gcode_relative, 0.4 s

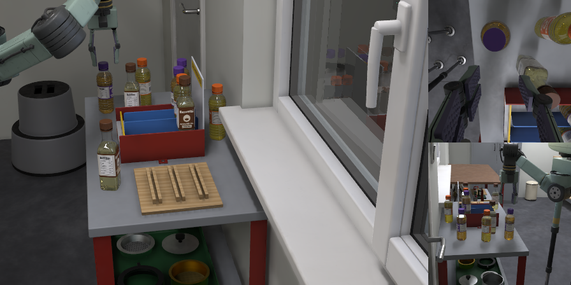R 564 13 192, 0 -1 -100, 97 -25 0, 50. Base. Camera 61 -1822 816, 38 82 -43, 91 -42 0

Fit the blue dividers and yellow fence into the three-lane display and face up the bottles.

G91 G1 X4.9 Y40.7 Z0.3
